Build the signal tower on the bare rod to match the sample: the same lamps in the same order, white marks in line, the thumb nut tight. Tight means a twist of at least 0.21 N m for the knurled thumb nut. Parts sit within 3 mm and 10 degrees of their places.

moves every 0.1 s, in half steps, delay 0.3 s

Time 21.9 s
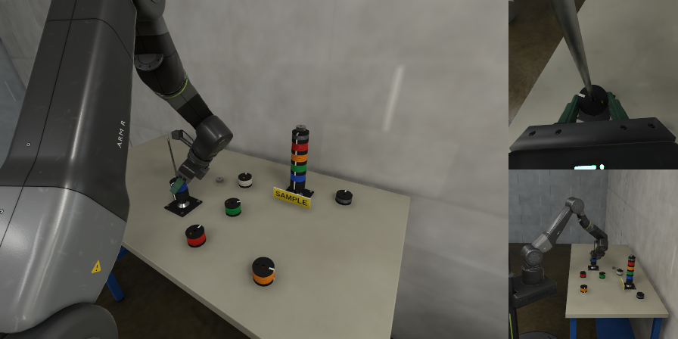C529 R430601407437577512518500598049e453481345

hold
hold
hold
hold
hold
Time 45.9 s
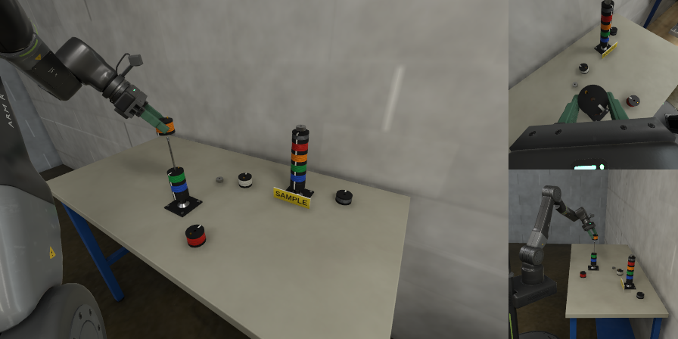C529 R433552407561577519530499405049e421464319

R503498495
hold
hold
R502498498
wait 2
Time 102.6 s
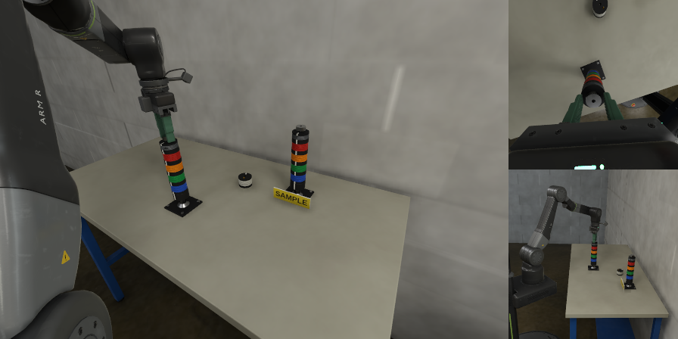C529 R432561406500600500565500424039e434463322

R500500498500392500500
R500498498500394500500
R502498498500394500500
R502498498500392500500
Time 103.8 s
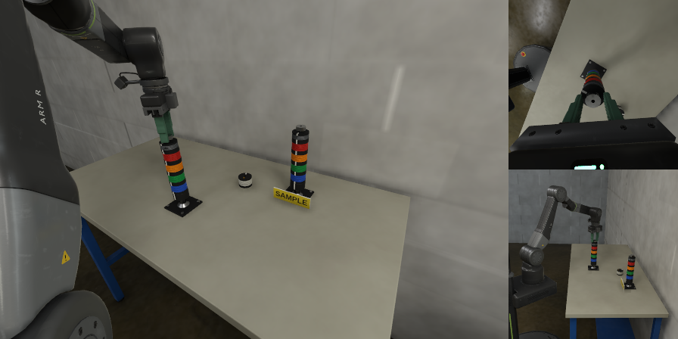C529 R432561406500600500486500599039e434463322

R500498498502392500500
R500498498500392500500
R500498498500400500500
R500498500500438502500
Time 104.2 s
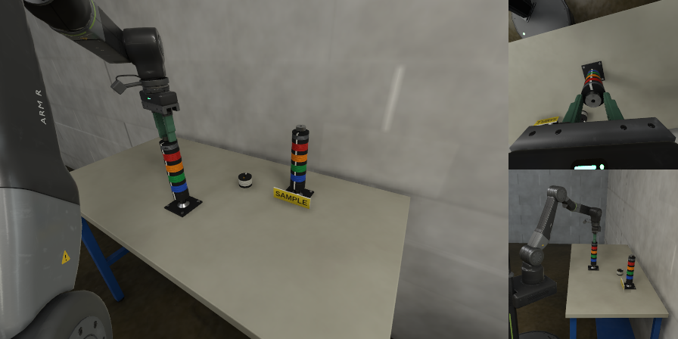C529 R432561406500600500418500557039e434463322

R502498498500478500500
hold
hold
R500498498500502502462
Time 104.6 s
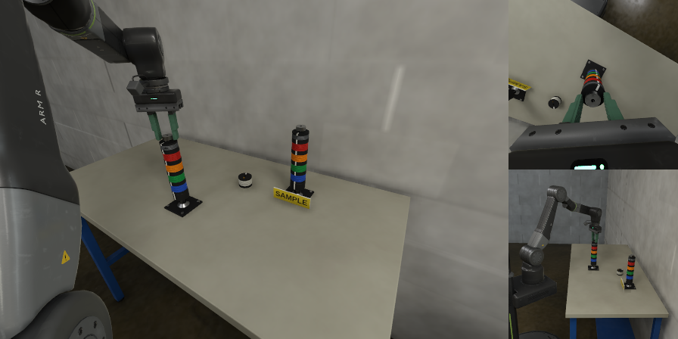C529 R432560407500600500400500502039e434463322

hold
R500498498500500500500
hold
hold
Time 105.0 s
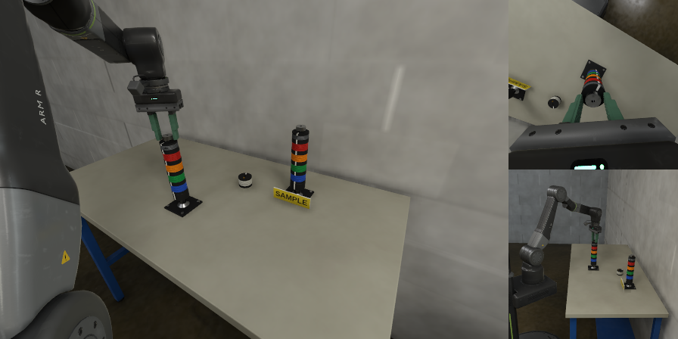C529 R432561406500600500400500502039e435463322

hold
R500500498500508500500
R500500498500546500500
R500500498500586500500
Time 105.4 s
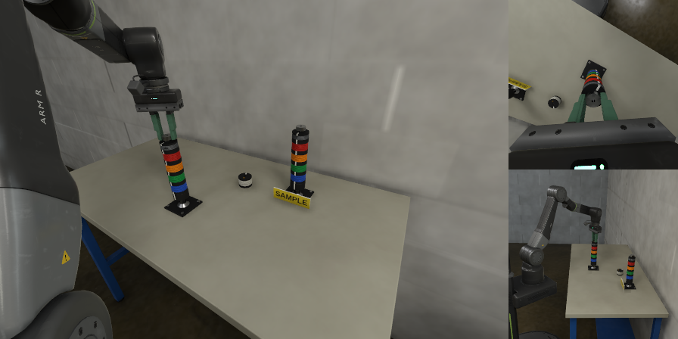C529 R432560406500600500400500502027e434463322

R500500498500604500500
R500500498500608500500
R500500498500608500500
R500500498500608500500
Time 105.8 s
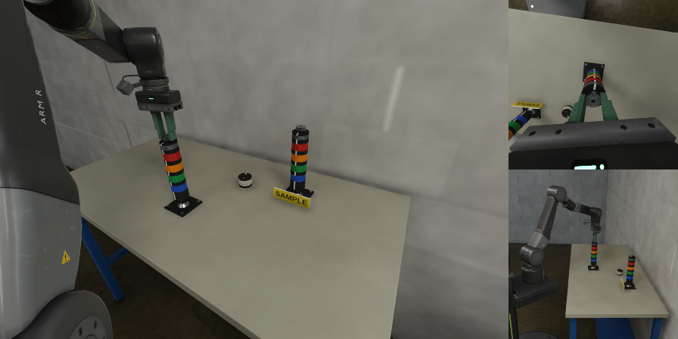C529 R432561406500600500411500545027e434463322

R500500498500608500500
R500500498500608500500
R500500498500608500500
R500500498500608500500
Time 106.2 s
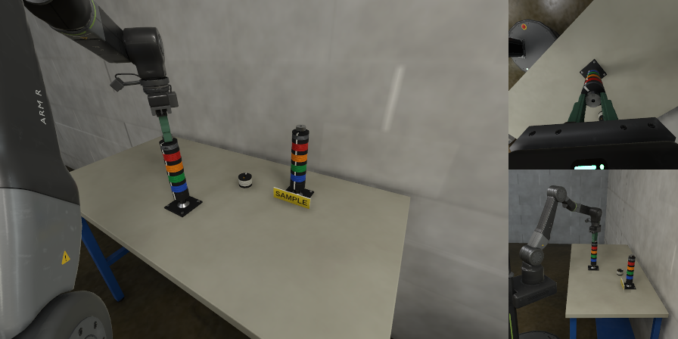C529 R432561406500600500472500596027e435463322

R500500498500608500500
R500500498500608500500
R500500498500608500500
R500500498500608500500
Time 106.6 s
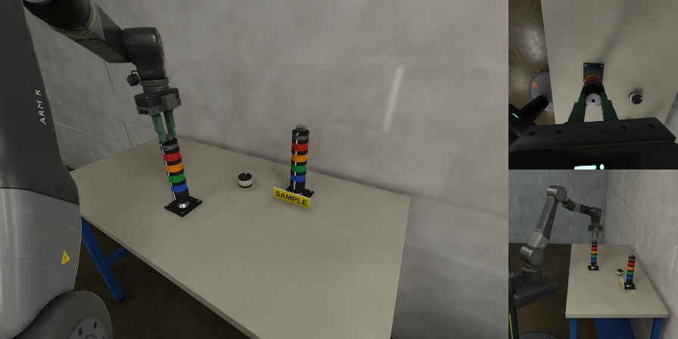C529 R432561406500600500542500591027e435463322

R500500498500608500500
R500500498500608500500
R500500498500608500500
R500500498500608500500
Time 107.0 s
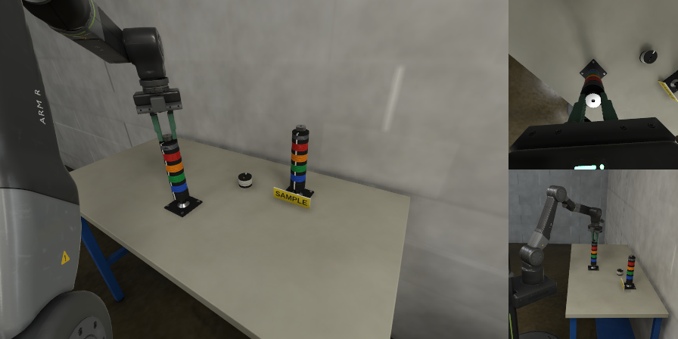C529 R432561406500600500598500521027e435463322

R500500498500608500500
R500500498500608500500
R500500498500608500500
R500500498500608500500
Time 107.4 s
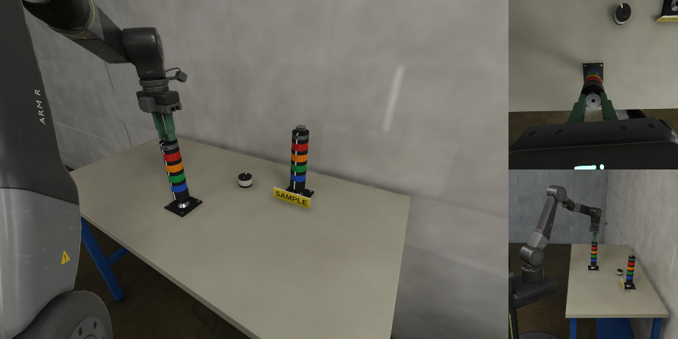C529 R432561406500600500582500442027e434463322

R500500498500608500500
R500500498500608500500
R500500498500608500500
R500500498500608500500
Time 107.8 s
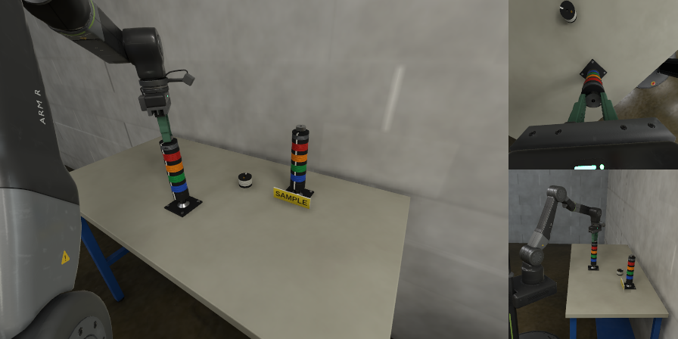C529 R432561406500600500524500403027e434463322

R500500498500608500500
R500500498500600500500
R500500498500562500500
R500500498500522500500
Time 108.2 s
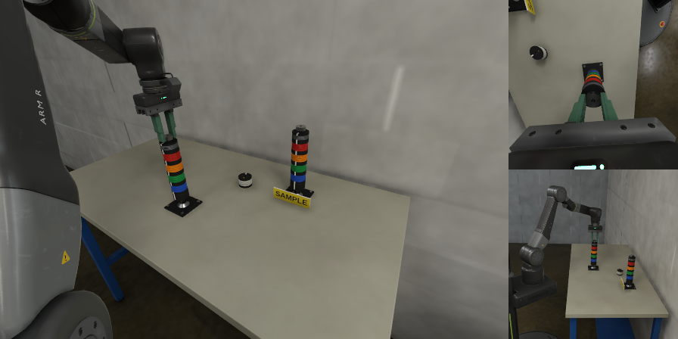C529 R432561406500600500437500423027e434463322

hold
hold
R500500498500500500512
hold
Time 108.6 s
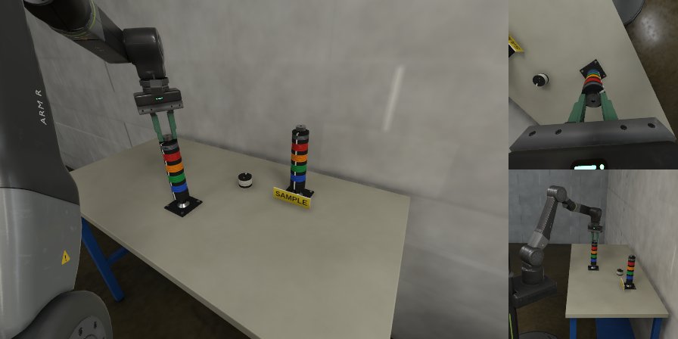C529 R432561406500600500412500452027e434463322

hold
hold
R502498498502490500500
R502498498502454500500
R500498498500414500500
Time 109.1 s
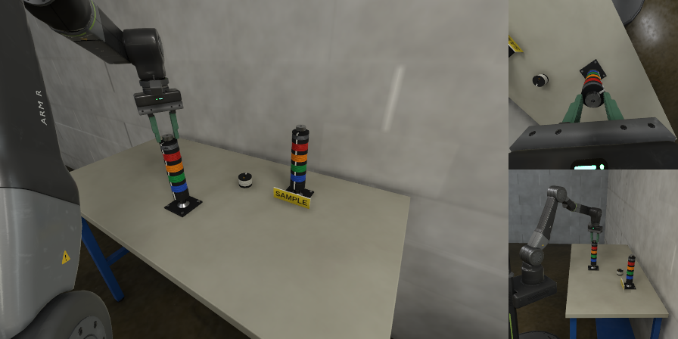C529 R432561407500600499412500453039e434463322

R500498498498396500500
R500498498500394500500
R502498498500394500500
R502498498500394500500
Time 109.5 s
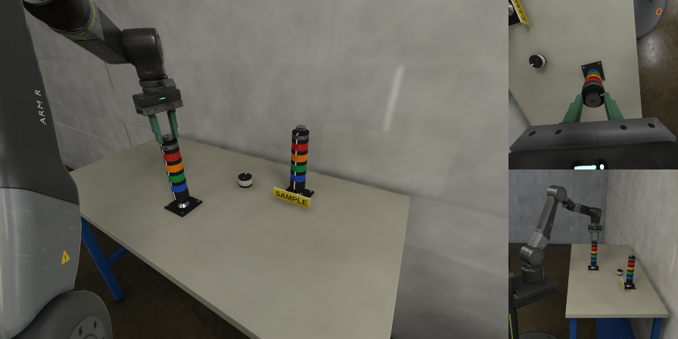C529 R432561406500600500441500419039e434463322

R500500498500394500500
R500500498500392500500
R500498498500392500500
R502498498500394500500
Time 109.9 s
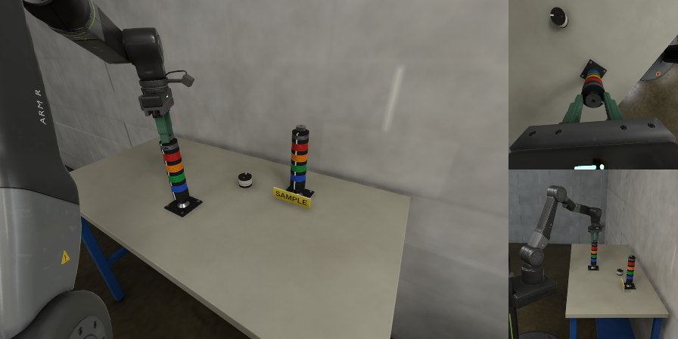C529 R432561406500600500508500400039e434463322

R502498498500394500500
R500498498500392500500
R500498498500392500500
R500500498500394500500
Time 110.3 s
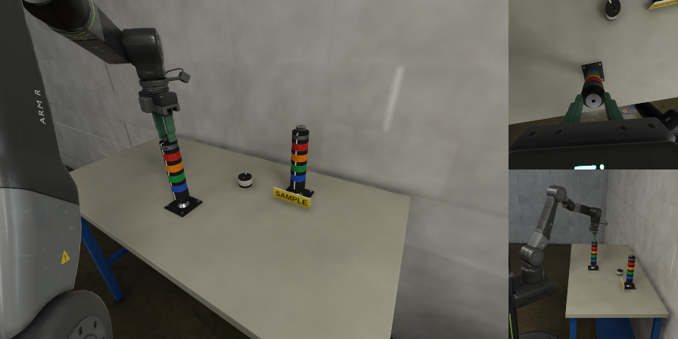C529 R432561406500600500584500445039e434463322

R502500498500394500500
R502498498500394500500
R500498498500394500500
R500498498500400500500
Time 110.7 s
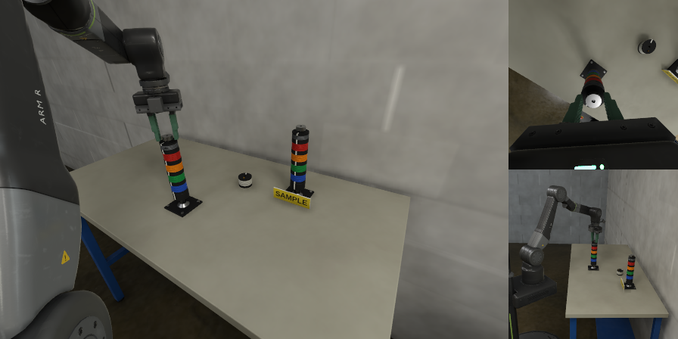C529 R432561406500600500599500514039e434463322

R500500498500438498500
R500498498500478500500
R500498498
hold
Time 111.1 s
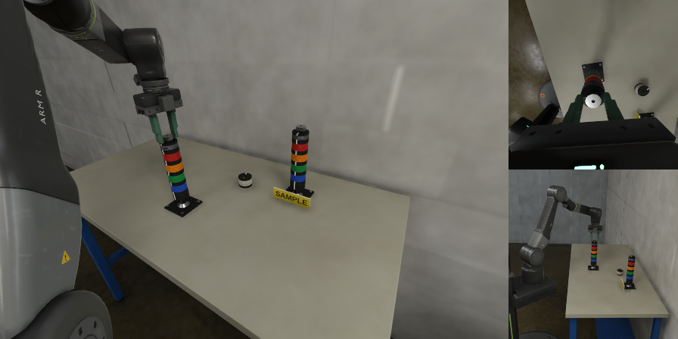C529 R432561406500600500555500583039e435463322

R502500498500502500462
hold
R500498498
hold
hold
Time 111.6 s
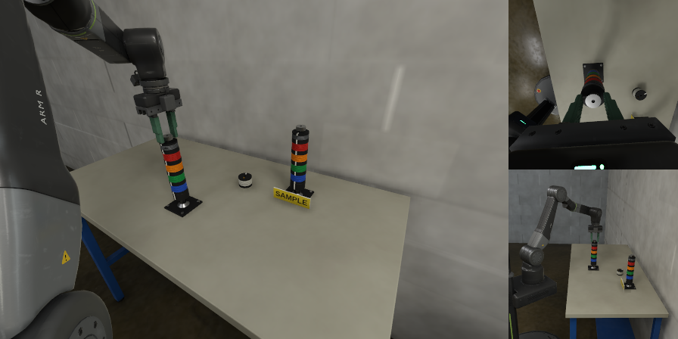C529 R432561406500600500552501585039e435463322

hold
R502498498502506500500
R502498498502538500500
R502498498500572498500
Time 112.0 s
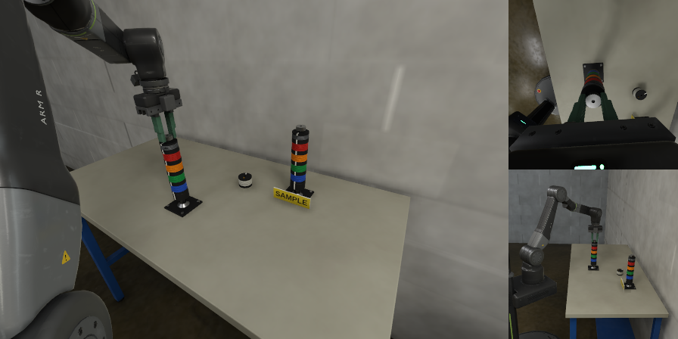C529 R432561406500600500552501585027e434463322

R502498498500588498500
R502498498500592500500
R501500496500592500500
R501500496500592500500
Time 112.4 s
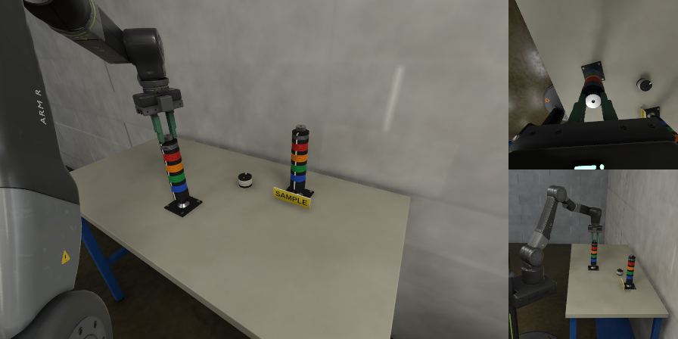C529 R432561406500600500568500573027e434463322

R501500496500592500500
R501500496500592500500
R501500496500592500500
R501500496500592500500
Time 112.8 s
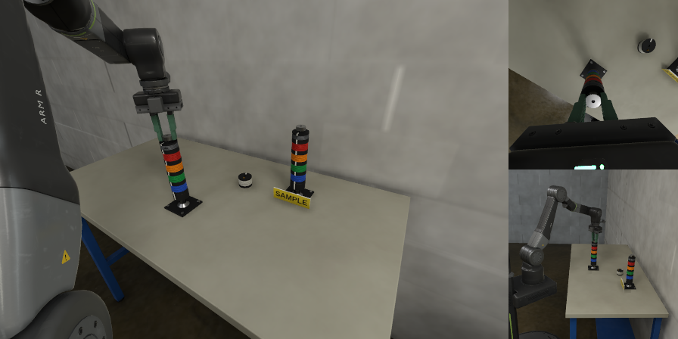C529 R432561407500600500600500504027e434463322

R499500496500592500500
R499500496500588500500
R499500496500574500500
R500500498500562500500
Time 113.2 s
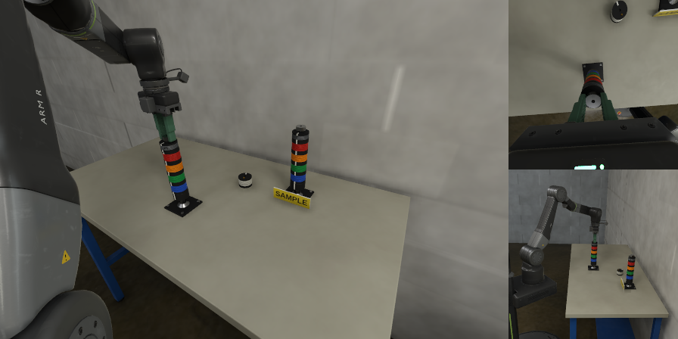C529 R432561406500600500579500439027e435463322

R500500498500556500500
R500500498500554500500
R500500498500554500500
R500500498500554500500
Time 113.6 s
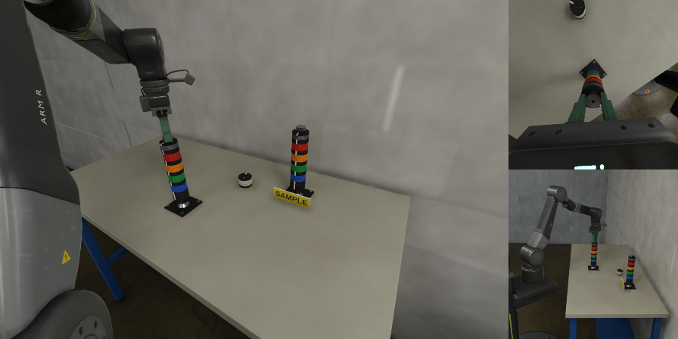C529 R432561406500600500533500406027e434463322

R500500498500556500500
R502500498500556500500
R502498498500554500500
R500498498500554500500
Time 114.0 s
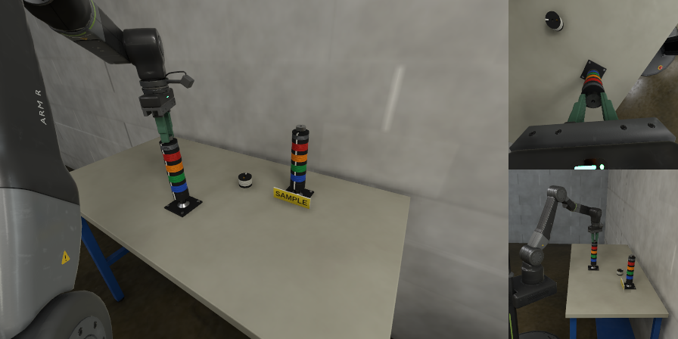C529 R432561406500600500494500400027e434463322

R500498498500554500500
R500498498502550500500
R502498498500534500500
hold
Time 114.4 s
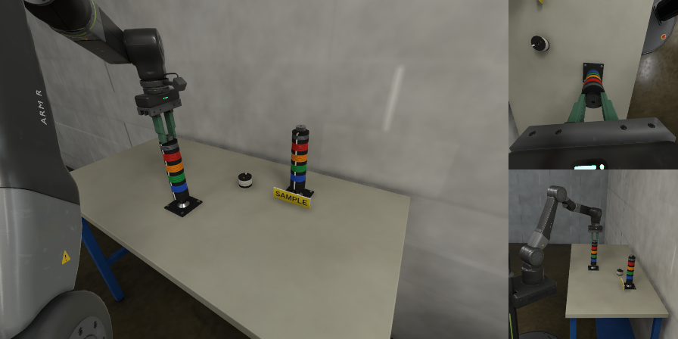C529 R432561406500600500459500409027e434463322

hold
R500498498500500500540
R500498498500500500540
R500498498500500500540
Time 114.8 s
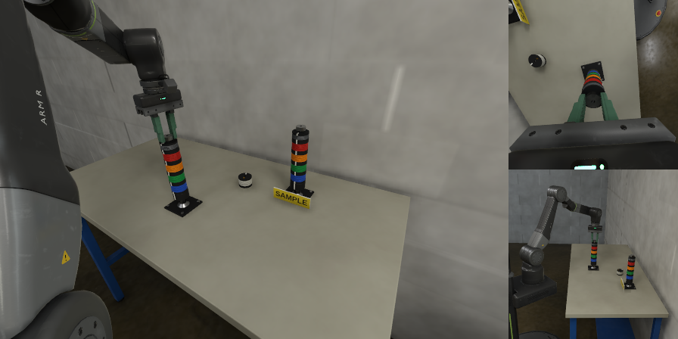C529 R432561406500600500434500425027e434463322

R502498498500500500537
hold
hold
hold
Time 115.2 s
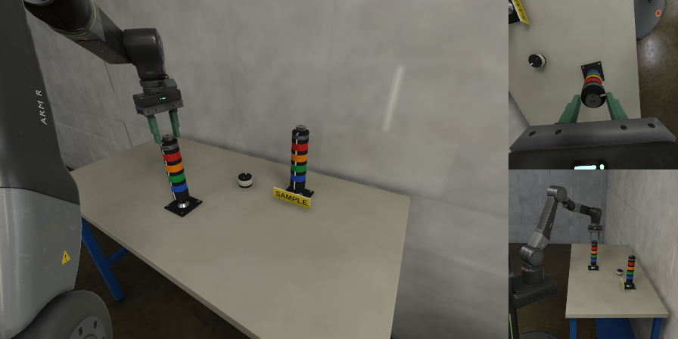C529 R432561406500600500434500425059e434463322

hold
R500498498
R500486498
R500470498
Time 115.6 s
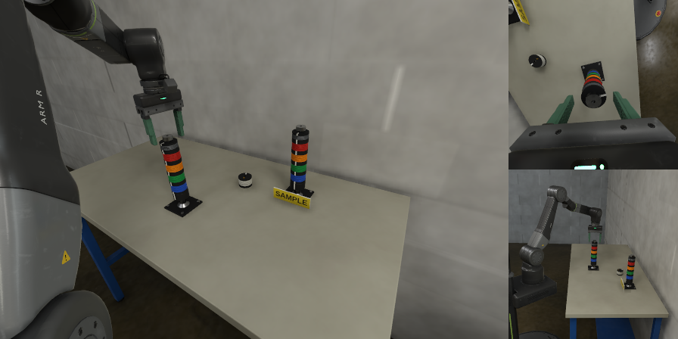C529 R432561406500600499434500425074e435463322

R500452498
R500438498
R502428498
R502426498
R500428498
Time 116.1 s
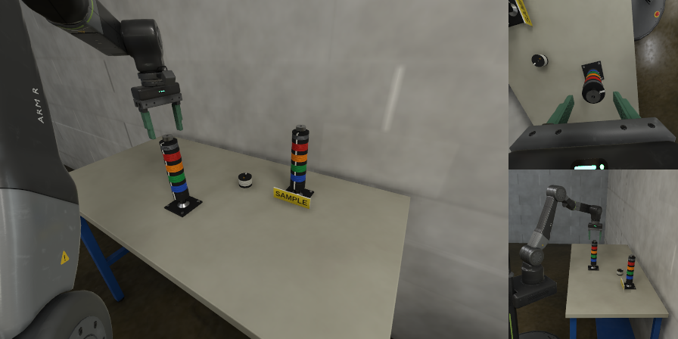C529 R432555406500600499434500425074e435462320

R500432498
R500448498
R502464498
R502482498
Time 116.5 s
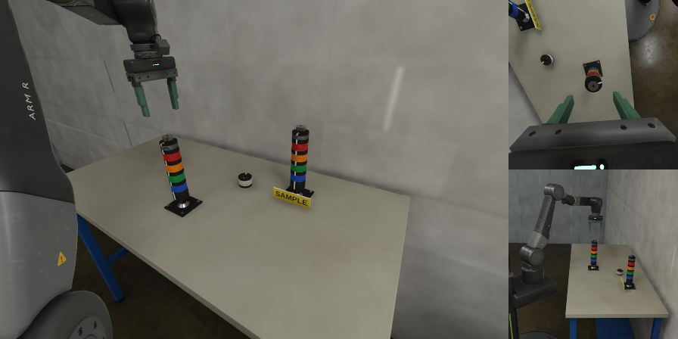C529 R432539406500600500434500425074e436460316

hold
R500498498
hold
hold
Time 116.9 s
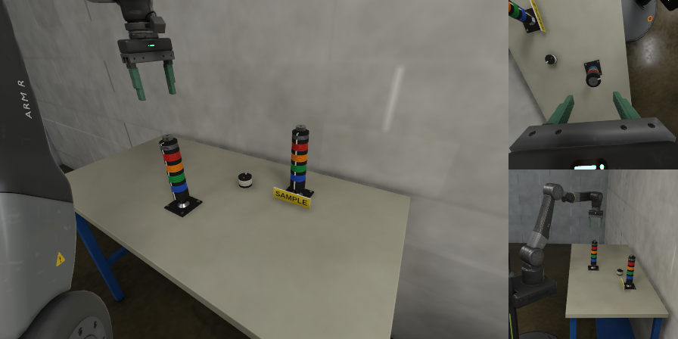C529 R432531406500600500434500425074e436459315

hold
hold
hold
hold
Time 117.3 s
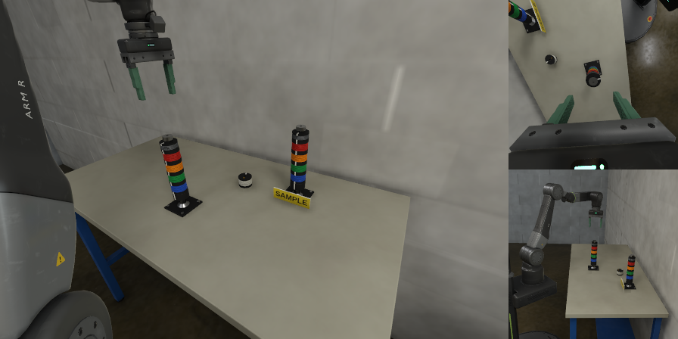C529 R432531406500600499434500425074e436459315

hold
hold
hold
hold
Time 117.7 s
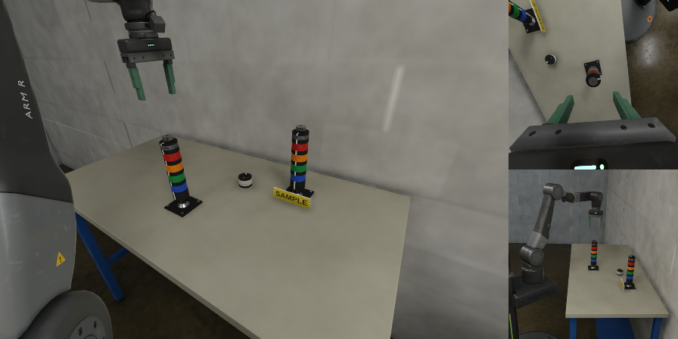C529 R432531406500600499434500425074e436459315

done
